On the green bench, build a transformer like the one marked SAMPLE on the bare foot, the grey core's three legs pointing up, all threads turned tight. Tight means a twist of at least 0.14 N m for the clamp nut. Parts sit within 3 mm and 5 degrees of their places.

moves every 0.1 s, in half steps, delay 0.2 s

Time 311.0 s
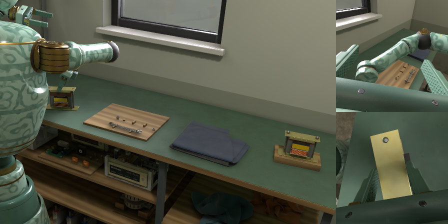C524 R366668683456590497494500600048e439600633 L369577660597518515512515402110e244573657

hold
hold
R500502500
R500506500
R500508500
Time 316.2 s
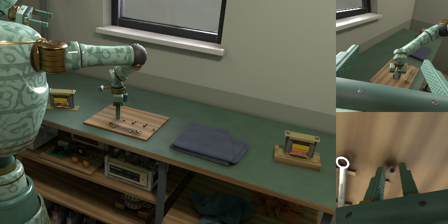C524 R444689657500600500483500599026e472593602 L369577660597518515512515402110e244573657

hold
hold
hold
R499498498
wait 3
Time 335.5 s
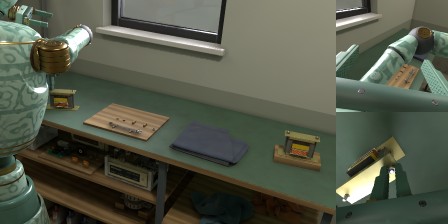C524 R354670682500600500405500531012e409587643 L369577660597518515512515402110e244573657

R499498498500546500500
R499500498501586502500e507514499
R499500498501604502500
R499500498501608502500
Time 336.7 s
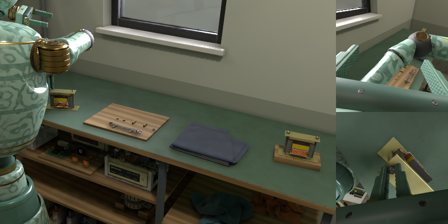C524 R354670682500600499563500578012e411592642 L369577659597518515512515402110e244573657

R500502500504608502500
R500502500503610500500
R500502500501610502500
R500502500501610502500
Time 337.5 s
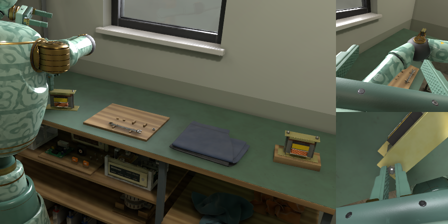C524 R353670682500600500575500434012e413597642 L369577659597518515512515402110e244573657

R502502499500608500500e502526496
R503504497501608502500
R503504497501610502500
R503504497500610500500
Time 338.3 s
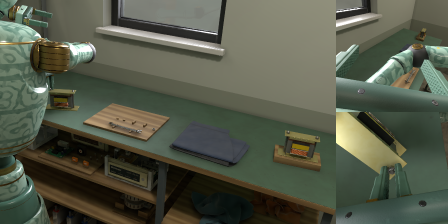C524 R353669682500600500440500420012e413605641 L369577660597518515512515402110e244573657

hold
hold
R503504495499500498510
R503504495499500498509
hold
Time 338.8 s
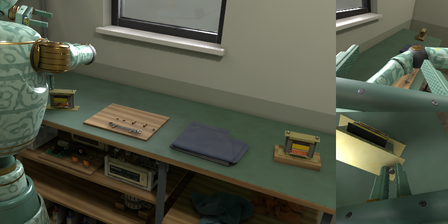C524 R353669683500600501425500434012e413607640 L369577660597518515512515402110e244573657

hold
R500500500500474500500
R500500500499432498500
R500500500499402498500
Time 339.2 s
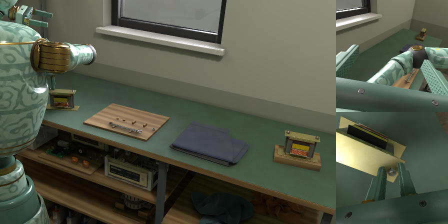C524 R353670682500600500426500433021e414606640 L369577659597518515512515402110e244573657

R500500500497392500500
R502500499497390500500
R502498499500390500500
R500498500500390500500
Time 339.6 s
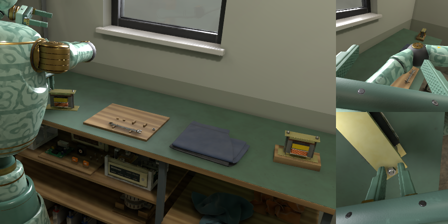C524 R353670682500600499487499401021e413602641 L369577660597518515512515402110e244573657

R500498500500392500500
R500498500499392498500
R500498500499390498500
R498498501500390500500
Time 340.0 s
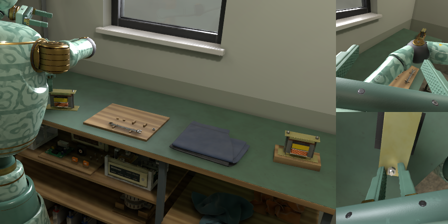C524 R353670682500600500555500416021e413599642 L369577660597518515512515402110e244573657

R500498500500390500500
R500498500499392498500
R499498498499392498500
R499498498499390498500
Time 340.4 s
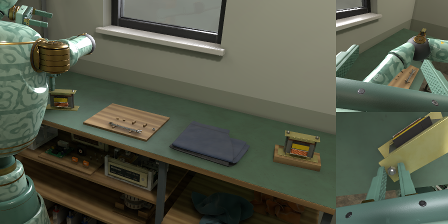C524 R354670682500600500598500482021e412596642 L369577660597518515512515402110e244573657

R500498500500390500500
R500498500497392500500
R500498500497392500500
R500498500499390498500
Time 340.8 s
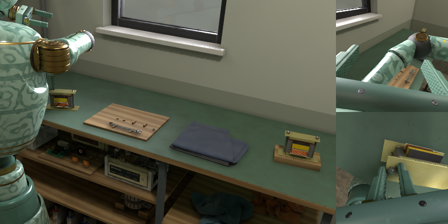C524 R353670682500600500581500558021e411593642 L369577660597518515512515402110e244573657

R499498498500390500500
R499500498500390500500
R502500499499392498500
R500498500499392498500
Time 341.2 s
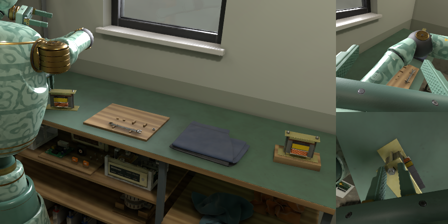C524 R353670682500600500505500600021e410590642 L369577660597518515512515402110e244573657

R500498500499390498500
R500498500499390498500
R500498500499390498500
R500498500500416500500
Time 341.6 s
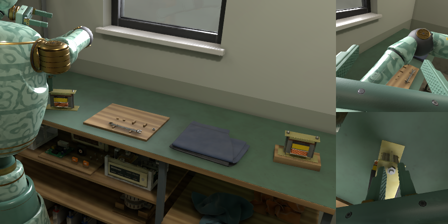C524 R353670682500600500439500579021e409588643 L369577660597518515512515402110e244573657

R499498498500458500500
hold
R502500499
R502500499500500500479
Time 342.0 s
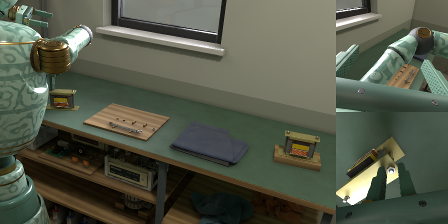C524 R353670682500600500405500531021e409587643 L369577660597518515512515402110e244573657

hold
hold
hold
R499498498500526500500
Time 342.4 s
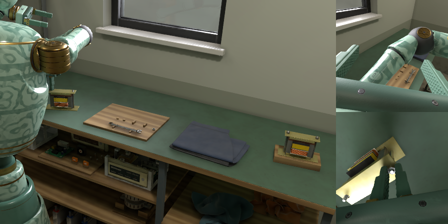C524 R354670682500600500405500531012e409587643 L369577660597518515512515402110e244573657

R499500498500568500500
R499500498501598502500
R499500498501608502500
R499500498501610502500e507516499
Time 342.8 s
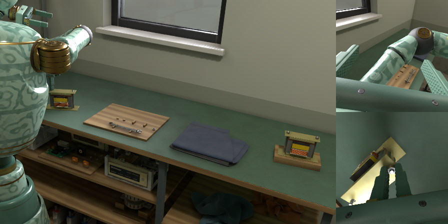C524 R354670682501600500420501560012e409588643 L369577660597518515512515402110e244573657

R500500500503608503500
R500500500503608503500
R498500501501610502500
R498500501501610502500
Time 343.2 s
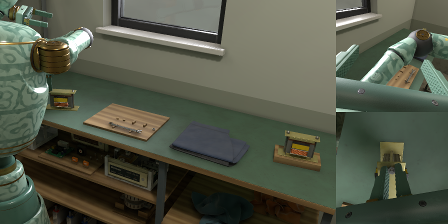C524 R354670682500600500487500599012e411590642 L369577659597518515512515402110e244573657

R498500501501608502500
R498500501503610500500
R500500500503610500500
R500502500503610500500
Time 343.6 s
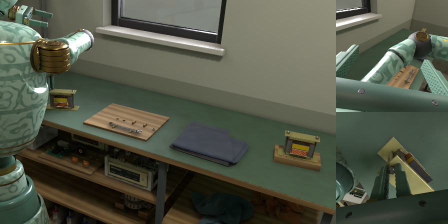C524 R354670682500600499563501578012e411592642 L369577659597518515512515402110e244573657

R500502500503610500500
R500502500503610500500
R500502500501608502500
R501502502501608502500
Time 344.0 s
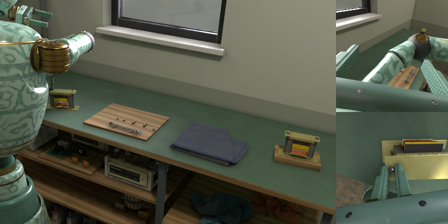C524 R353670682500600500600500508012e412595642 L369577659597518515512515402110e244573657

R501502502503610500500
R503502500503610500500
R503502500503608500500
R502502499501608502500
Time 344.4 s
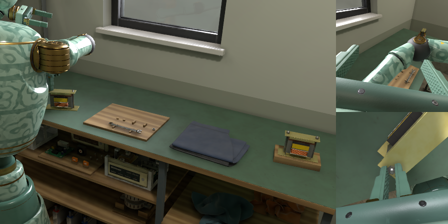C524 R353670682500600500575500434012e412598642 L369577659597518515512515402110e244573657

R502504499501610502500
R503504497501610502500e505526496
R503504497500610500500
R503504497500610500500
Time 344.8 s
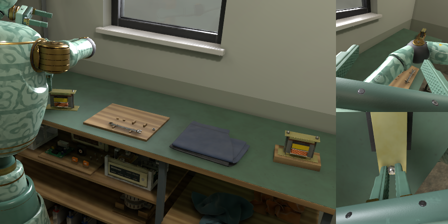C524 R353670682500600500505500400012e413602641 L369577660597518515512515402110e244573657

R503504497500610500500
R502504496500586500500
R502504496500542500500
hold
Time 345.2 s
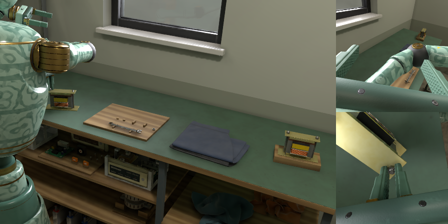C524 R353670682500600500439500421012e413605641 L369577660597518515512515402110e244573657

hold
R503504495500500500510
R503504495499500498509
hold
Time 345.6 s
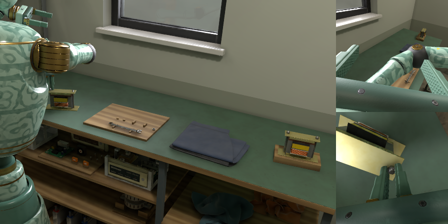C524 R353670682500600500425500434012e413606640 L369577660597518515512515402110e244573657

R502502499
R502502499500490500500
R502502499500454500500
R502502499500414500500
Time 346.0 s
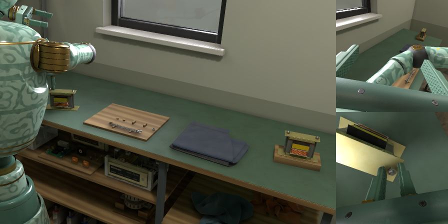C524 R353670682500600499425500434021e413606640 L369577660597518515512515402110e244573657

R502502499499394498500
R502502499499388498500
R502500499499388498500
R503500500499390498500
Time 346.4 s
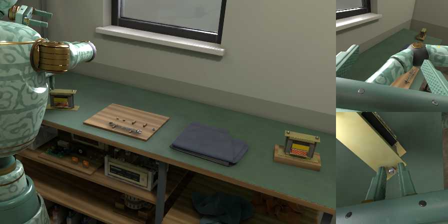C524 R353670682500600500476500403021e413602641 L369577660597518515512515402110e244573657

R502500499499390498500
R502500499500390500500
R499500498500390500500
R499500498499390498500
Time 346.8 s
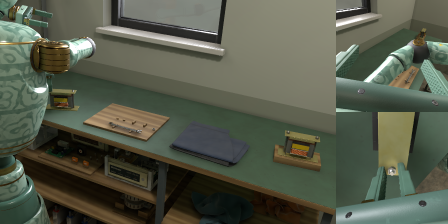C524 R354670682500600500554500416021e413598642 L369577660597518515512515402110e244573657

R501498502499390498500
R500498500499390498500
R499498498500390500500
R499498498500392500500
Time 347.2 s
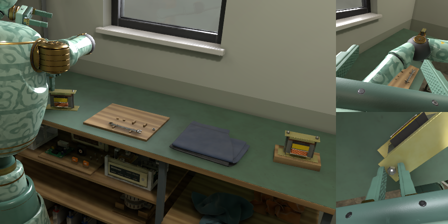C524 R354670682500600500596500471021e412596642 L369577660597518515512515402110e244573657

R500498500500392500500
R500498500499390498500
R500498500499390498500
R500498500499392498500
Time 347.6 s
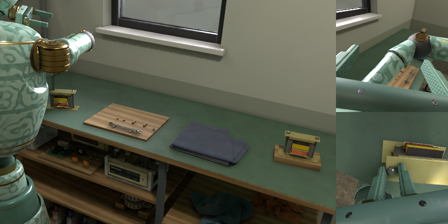C524 R353670682500600500582500558021e411592642 L369577660597518515512515402110e244573657

R500498500499392498500
R500500500499390498500
R500498500498390501500
R499498498498390501500
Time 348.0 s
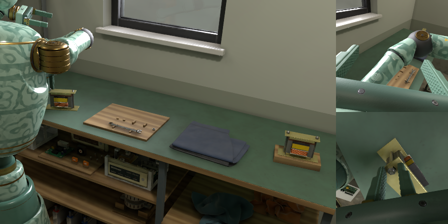C524 R354670682501600500525500597021e410590642 L369577660597518515512515402110e244573657

R500498500499392498500
R499500498499392498500
R499500498499390498500
R502498499499398498500
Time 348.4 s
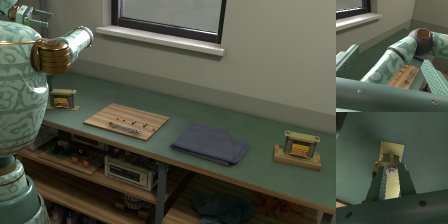C524 R353670682500600500439500579021e409588643 L369577660597518515512515402110e244573657

R500498500500436500500
R500498500500476500500
R500500500500496500500
R500500500500500500479
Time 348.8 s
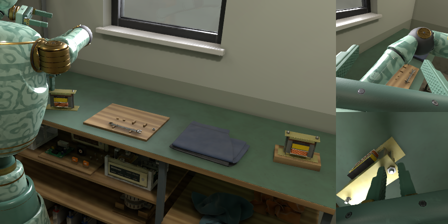C524 R353670682500600500405500532021e409587643 L369577660597518515512515402110e244573657

hold
hold
R499498498
R499498498500508500500
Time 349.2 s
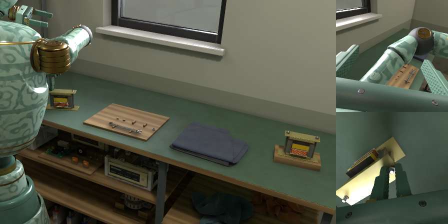C524 R354670682500600500405500532012e409587643 L369577660597518515512515402110e244573657

R499498498501542502500
R499498498501580502500
R499498498501600502500e506512501
R499498498501604502500
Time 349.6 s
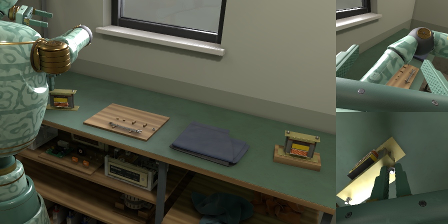C524 R354670682500600500414500550012e409588643 L369577660597518515512515402110e244573657

R499500498501604502500
R497500500501604502500
R497500500501604502500
R497500500503604503500
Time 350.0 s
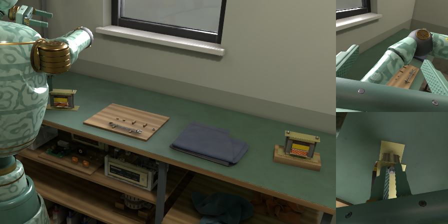C524 R354670682501600500473501596012e410590643 L369577660597518515512515402110e244573657

R497500500503604503500
R498500501503604500500
R498500501503604500500
R498500501501604502500
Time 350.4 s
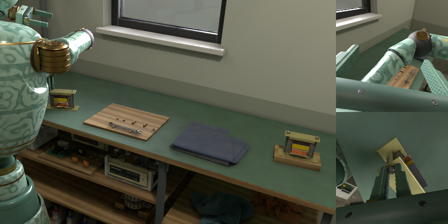C524 R354670682500600500538500592012e411591642 L370577659597518515512515402110e244573657

R498500501501604502500
R498500501503604500500
R500500503503604500500
R501500502503604500500
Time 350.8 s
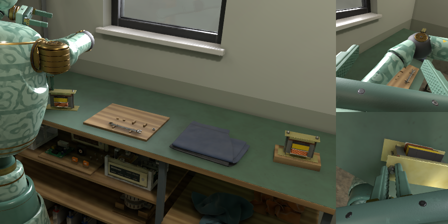C524 R353670682500600499592500540012e411593642 L369577659597518515512515402110e244573657

R501502502503604500500e507520497
R501502502503604500500
R501502502503604500500
R503502500503602500500
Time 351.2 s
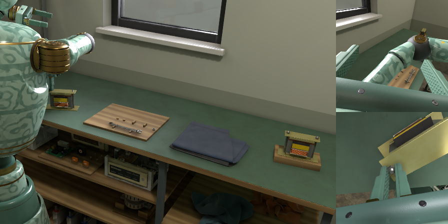C524 R353670682500600499590499457012e412597642 L369577659597518515512515402110e244573657

R503502500501592502500
R503502500501580502500
R504502499500574500500
R504502499500572500500
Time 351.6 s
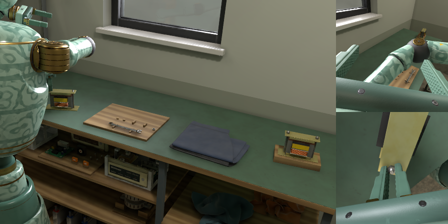C524 R353670682500600500541500409012e413600642 L369577660597518515512515402110e244573657

R504502499500572500500
R503502497502568499500
R503502497500544500500
hold
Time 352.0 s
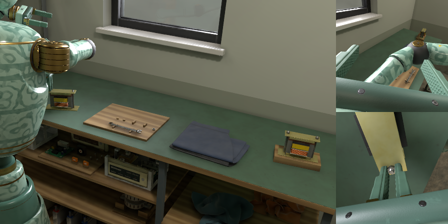C524 R353670682500600500491500400012e413602641 L369577660597518515512515402110e244573657

hold
R505502496499502498510
R505502496499502498509
R503502497
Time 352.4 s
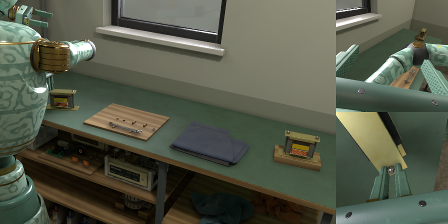C524 R353670682499600500478500402012e413602641 L369577660597518515512515402110e244573657

hold
hold
hold
R502486499
R502470499
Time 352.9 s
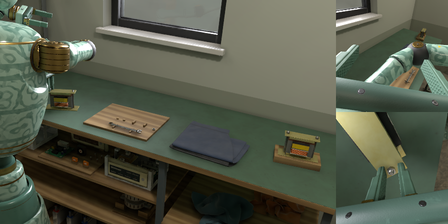C524 R353670682500600499477499403021e413602641 L369577659597518515512515402110e244573657

R500464500
R499470498500492500500
R497482500500458500500
R500494500500420500500
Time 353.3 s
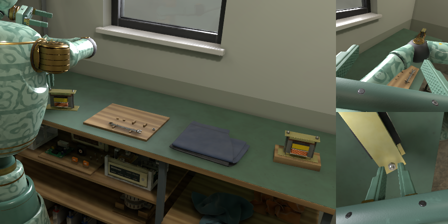C524 R354665682500600500478500402021e414600641 L369577660597518515512515402110e244573657

R500498500500400500500
R500498500500398500500
R499498498499398498500
R500498500499398498500
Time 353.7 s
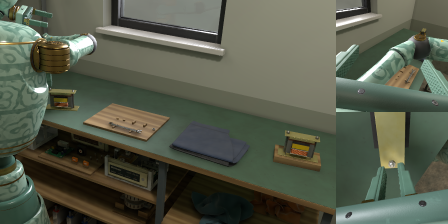C524 R353663682500600500535500406021e414596642 L369577660597518515512515402110e244573657

R500500500499396498500
R500498500500396500500
R500498500500398500500
R500498500499398498500
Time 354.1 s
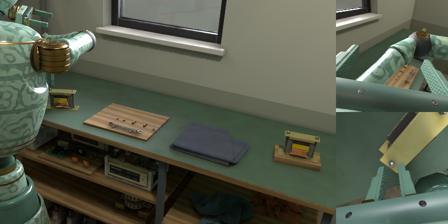C524 R353664682500600500594500465021e413592642 L369577660597518515512515402110e244573657

R500498500499398498500
R499498498500398500500
R499498498500398500500
R505498496499404498505
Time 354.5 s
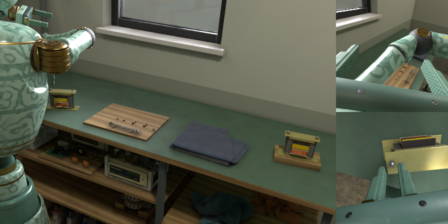C524 R353663682500600500592500538021e412589642 L369577660597518515512515402110e244573657

R528500490499436498500
R553500480498474501500
R574498474498492501500
R583498469500494500500
